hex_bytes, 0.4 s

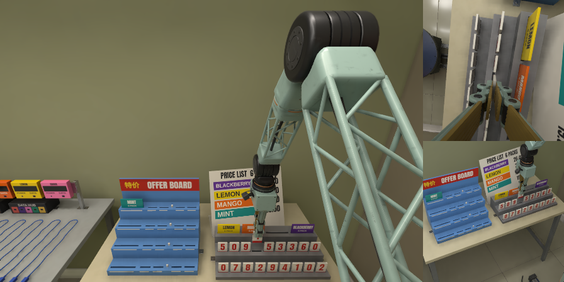R 211 683 678, 0 100 1, -1 -1 100, 4. Base. Camera 858, 0 34 94, 100 0 0

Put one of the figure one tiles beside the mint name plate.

A7E8A1446800800800FFF800800800
